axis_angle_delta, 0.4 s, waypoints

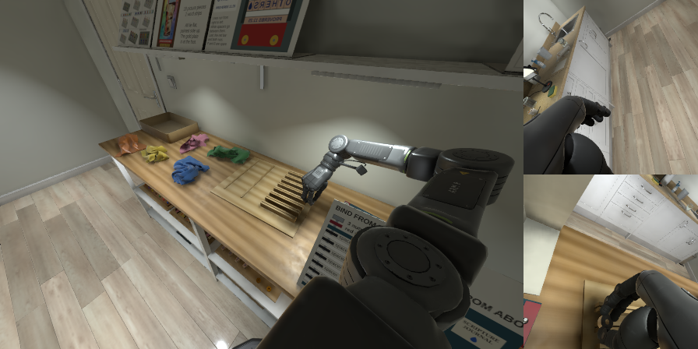R 258 -523 119, 0 0 -100, 23 97 0, 12, tips 14 33 124, 23 60 125, 6 60 125, -10 43 56, -22 41 51. L 275 380 343, 0 0 -100, -87 -50 0, 96, tips 15 12 123, 21 -106 124, 4 -106 125, -13 -107 122, -28 -104 102. Base. Head -43 39. Camera 52 -60 619, 57 -53 -62, -68 -73 0

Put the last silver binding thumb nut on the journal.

right position: -3.8 -0.6 0.0; rotation: 0.00 0.01 1.00 25.8; gripper: 0.0; thumb: 0.0 1.0 -0.3; index: -0.1 -0.4 -0.1; middle: 0.0 -0.6 -0.2; ring: 0.0 0.0 0.0; little: 0.0 0.0 0.0
left position: 0.0 0.0 0.0
base: 0.0 0.0 0.0
head: 0.1 0.0
